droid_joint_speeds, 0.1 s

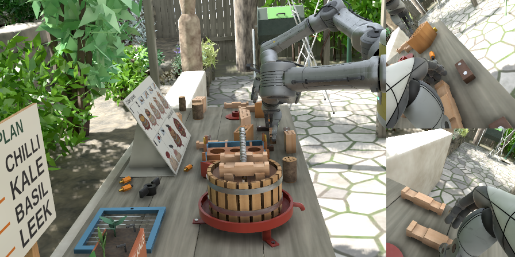R joints 81 100 -114 76 -109 44 -74, 507 -784 62, 27 0 -96, 0 -100 0, 35, tips 15 26 133, 25 77 135, 7 78 134, -11 43 70. L joints 92 -3 -92 84 72 -35 25, 434 -368 21, 0 0 -100, 0 100 0, 104, tips 7 25 126, 25 -128 125, 7 -129 125, -11 -129 121. Torso joints 660. Base. Camera 520 1411 602, 13 -95 -29, -99 -11 -7

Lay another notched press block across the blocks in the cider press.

[-0.08, -0.06, -0.02, -0.03, -0.02, -0.08, 0.09, 0.64, 0.002, 0.014, 0.002, 0.000, 0.000, 0.000, 0.000, 0.000, 0.000, 0.000, 0.000, 0.000, 0.00, 0.00, 0.00, 0.01, -0.01, 0.00, 0.01, 0.00, 0.000, 0.000, 0.000, 0.000, 0.000, 0.000, 0.000, 0.000, 0.000, 0.000, 0.000, 0.000, 0.000, 0.000, 0.000, 0.00]
